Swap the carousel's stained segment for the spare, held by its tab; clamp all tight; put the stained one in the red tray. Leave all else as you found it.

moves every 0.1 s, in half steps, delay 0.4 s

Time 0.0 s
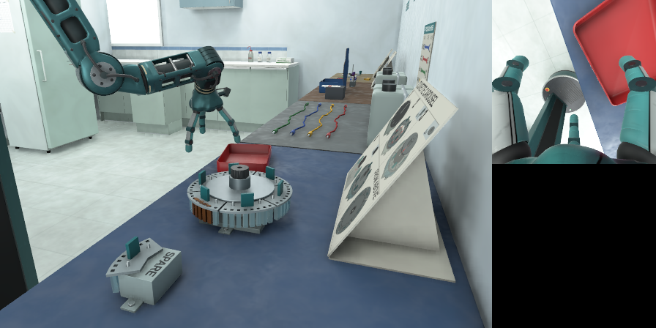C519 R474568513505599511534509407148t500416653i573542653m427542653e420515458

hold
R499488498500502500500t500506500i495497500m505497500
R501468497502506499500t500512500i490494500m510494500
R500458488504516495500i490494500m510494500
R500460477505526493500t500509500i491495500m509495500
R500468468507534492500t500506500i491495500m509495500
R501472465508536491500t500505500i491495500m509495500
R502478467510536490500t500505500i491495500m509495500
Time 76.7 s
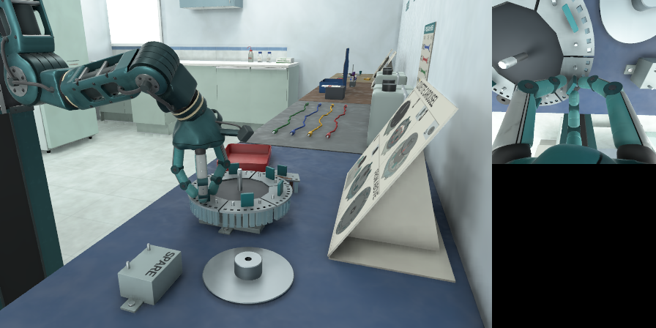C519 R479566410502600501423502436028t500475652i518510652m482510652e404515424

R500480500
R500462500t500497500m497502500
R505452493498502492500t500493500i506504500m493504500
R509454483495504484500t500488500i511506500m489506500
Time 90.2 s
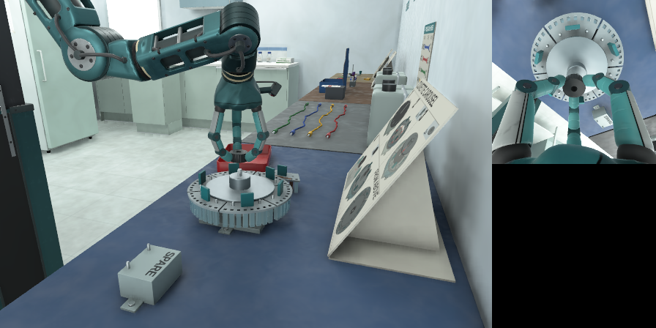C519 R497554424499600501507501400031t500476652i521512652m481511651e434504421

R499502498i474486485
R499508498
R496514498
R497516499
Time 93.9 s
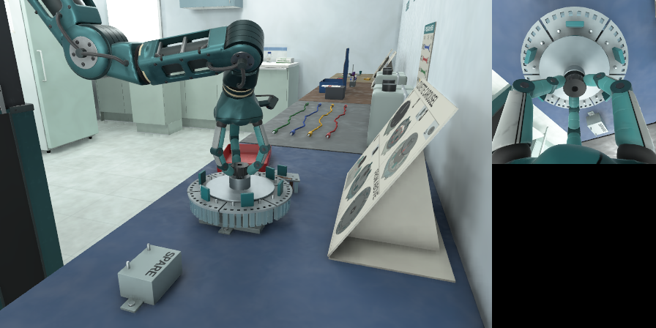C519 R497559424500600500506500400031t500476649i522513651m481511652e433504421

R499498498500616500500t500516493i474485485m526485483
R499498498500618500500t500505498i490494496m510494496
R499498498499608498500t500499500i501500500m499500500
R499498498498568497500t500499500
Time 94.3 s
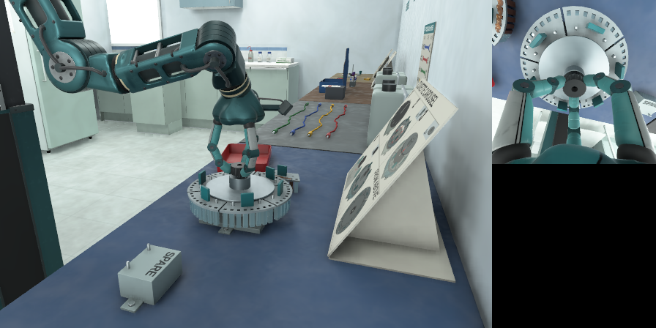C519 R497559424500600500432499426030t500476649i522513651m482511651e421511424

R498500497499516498500t500499500i501501500m499501500
R496500498498456501500t500498500i501501500m499501500
R497500499498414501500t500497500i503502500m498501500
R500500500500394500500t500497499m498501499
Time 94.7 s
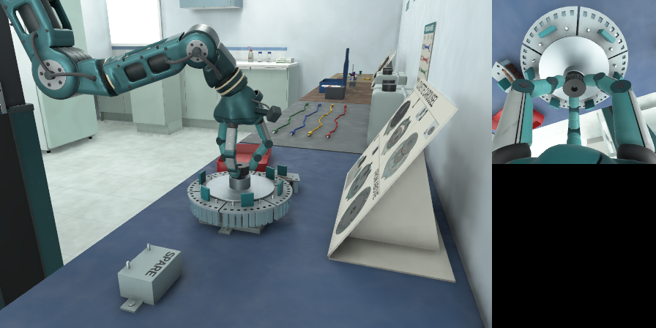C519 R497558424500600500401500487035t500474650i523514652m479512652e415513428

R500500500501390502500t500495502i498499501m502499500
R502500499500390500500m504498500
R502500499500390500500t500495503m503498501
R502500499501390502500i495497500m504498500
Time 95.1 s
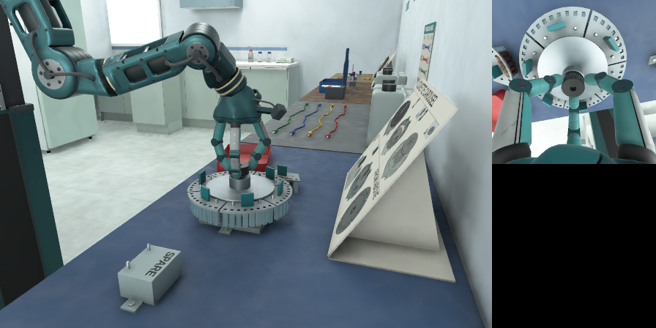C519 R496558424500600499418500443040t500471650i526515652m478513652e418512426

R503498501501398502500t500505499i492495497m507496497
R501498502503434501500t500518493i478488488m520488488
R501498502503474501500t500528487i467481477m532482477
R499498503500494500500t500525488i465480475m534480474
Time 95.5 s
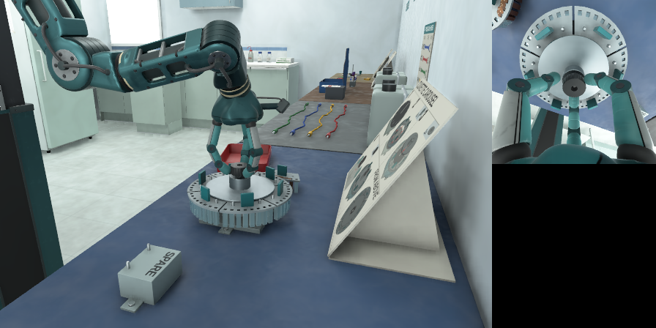C519 R497559424500600499483499402040t500465653i524514653m480512653e429507422

Rt500521490
R500496504
R500496504500508500500
R500498504500540500500
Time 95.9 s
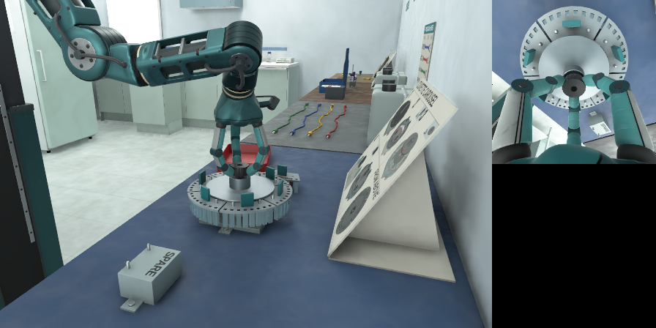C519 R497559424500600501513501401031t500475650i521512652m482510651e434504421

R499498503498578501500
R498498504498604501500
R498498504500616500500
R499498503499618498500
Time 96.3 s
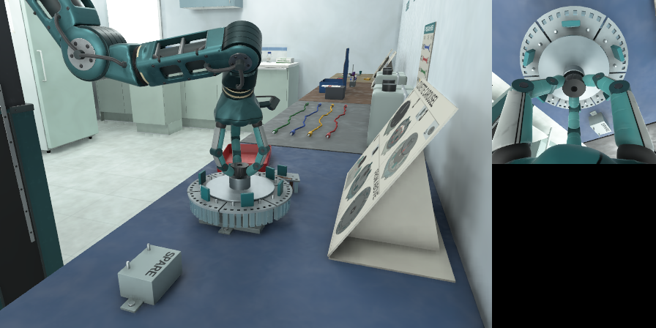C519 R497559424500600500503500400031t500475650i521512652m482510651e432505421

R499498503499618498500t500516493i473485483m526486483
R498498504499618498500t500506498i490494496m510495496
R499498503499610498500t500499500i501500500m499500500
R499498503499570498500t500499500
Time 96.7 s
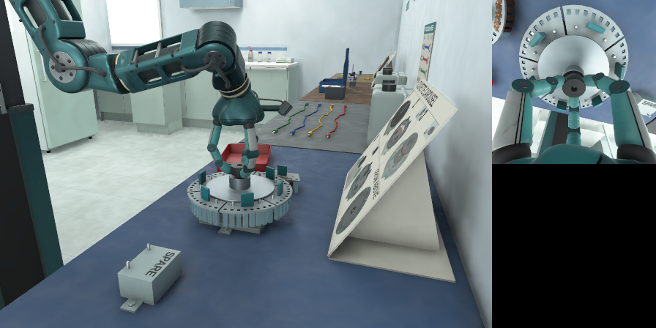C519 R497559424499600500433499426031t500475650i521512652m482510651e421511424

R498498501499518498500t500499500i501501500m499501500
R497498499499460498500t500498500i501501500m498501500
R499500498500416500500t500497500i502501500m497502500
R502500499500394500500
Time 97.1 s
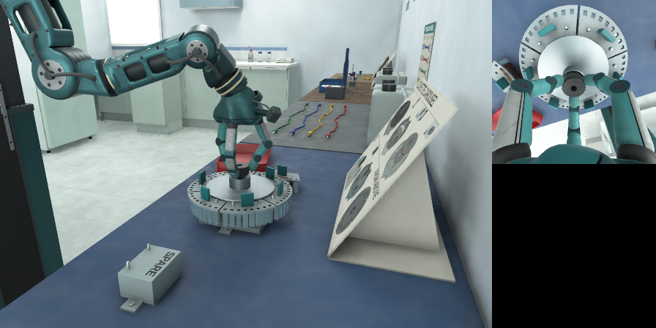C519 R497559425499600500401499486035t500472650i523513652m481511652e415513428

R503498498502390499500t500498502i497498500m502499500
R503498498502390499500t500500502i495497500
R504498500500390500500t500501502i499500500
R503498501500390500500t500504500m504498500
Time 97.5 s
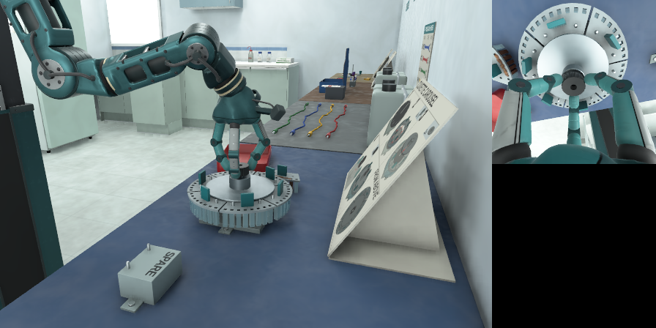C519 R496559425499600499418499442040t500469650i525515653m478513652e418512426

R503498501501396502500t500505500m499500500
R503498501501430502500t500505500
R503498501500468500500t500504500
R502500499500488500500t500505500
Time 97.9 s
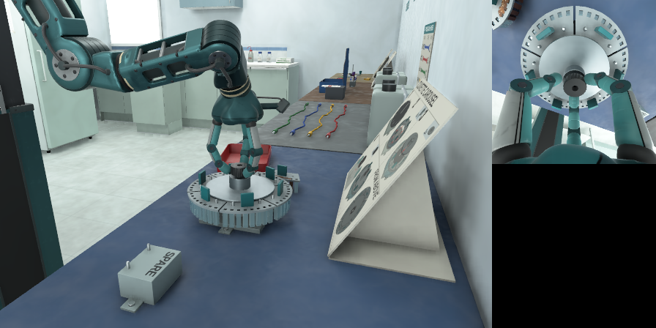C519 R496558424500600499483499401038t500470652i525515653m480512653e429507422

R502500499500500500500t500505500
R502500499500542500500t500504500
R501502497498588501500t500504498i493496497m507496497
R501500497498612501500t500514493i480488490m521488489
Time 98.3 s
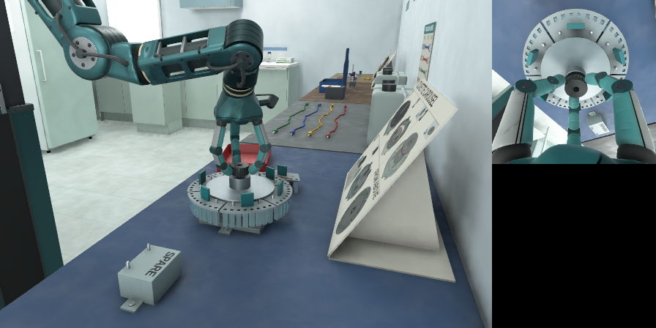C519 R497558425500600500516500401036t500476652i525515653m478513653e435503421

R499500498500616500500t500524486i469482481m531482480
R499500498499616498500t500529483i464479476m535480475
R498500497499616498500t500522489i472484484m527484483
R496498498499618498500t500507497i490494496m509495496
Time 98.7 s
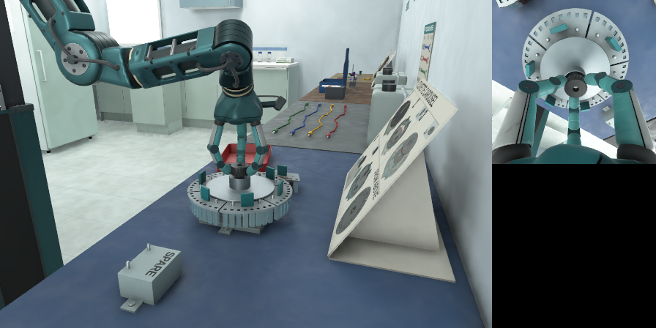C519 R497558425499600500467499405033t500478652i524514652m479512652e427507422

R496498498499610498500t500499500i501500500m499501500
R495498499499568498500t500498500i501501500m498501500
R495500499499516498500t500498500i502501500m498501500
R495500499498456501500t500498500i502501500m498501500
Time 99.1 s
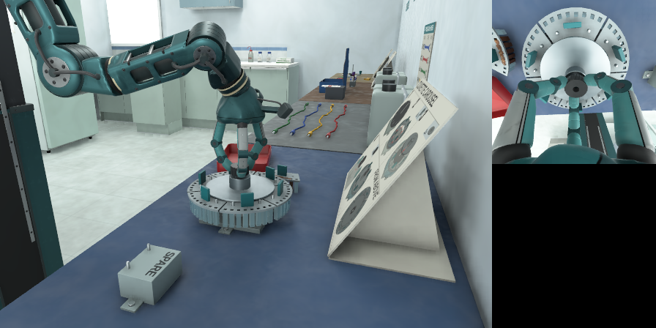C519 R498558425499600500408500460031t500479651i524514652m480511652e417512427

R496500498498414501500t500494500i505503500m495503500
R499500498500394500500t500492500m494504500
R502500499500390500500t500499500i497499500m502499500
R503500501500390500500t500499500i496498500
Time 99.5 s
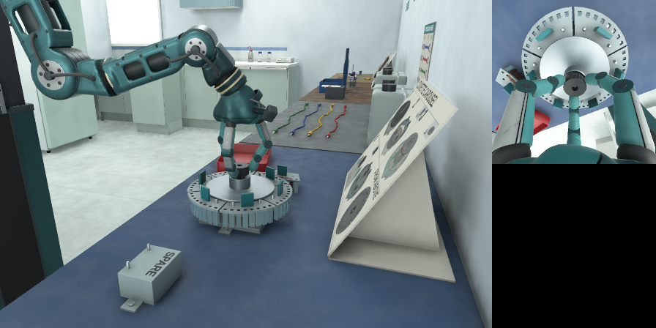C519 R497558425500600500403500476038t500474652i526515652m478513652e415513428

R502500499500390500500t500500501m504498500
R502500499501390502500t500498500i496498500m504498500
R502498499501396502500t500499500i496498500m504498500
R501498502501434502500i496498500
